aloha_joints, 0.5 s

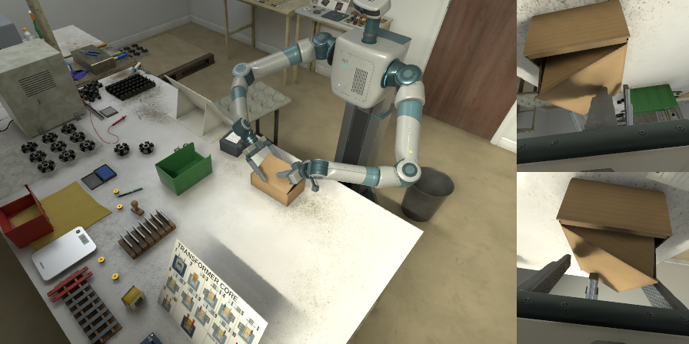R joints 71 37 -92 86 -57 46 -69, 620 -35 884, -8 76 -64, -99 -10 0, 128. L joints 56 36 -67 95 93 -51 138, 630 17 902, 8 -76 -64, 100 10 1, 0. Torso joints 751. Base. Camera 1444 750 2015, -48 -52 -71, -73 68 -1
[0.969, 0.620, -1.176, 1.650, 1.627, -0.898, 2.406, 0.00, 1.233, 0.638, -1.609, 1.509, -1.003, 0.798, -1.203, 1.00, 0.751, 0.000, 0.000, 0.000]

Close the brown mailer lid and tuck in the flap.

[0.941, 0.613, -1.181, 1.631, 1.623, -0.884, 2.377, 0.00, 1.336, 0.754, -1.600, 1.585, -1.001, 0.902, -1.149, 0.72, 0.750, 0.000, 0.000, 0.000]
